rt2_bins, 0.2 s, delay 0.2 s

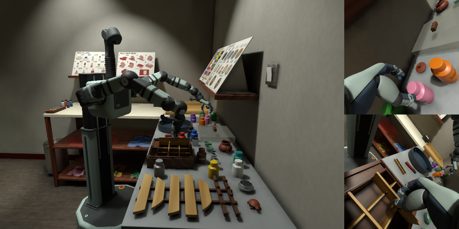R 532 -58 887, 2 -15 -99, -46 87 -14, 0, tips 13 33 104, 18 46 104, 3 45 102, -9 34 56. L 526 576 898, 17 -3 -99, -98 10 -17, 48, tips 13 -9 104, 20 -69 105, 5 -70 106, -8 -34 56. Base. Camera 968 -995 1282, -42 87 -25, 90 44 1

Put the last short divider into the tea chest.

0 128 128 124 128 128 128 255 128 128 128 128 128 128 128 128 128 128 128 128 128 128 128 128 128 128 103 128 128 128 128 128 128 128 128 128 128 128 128 128 128 128
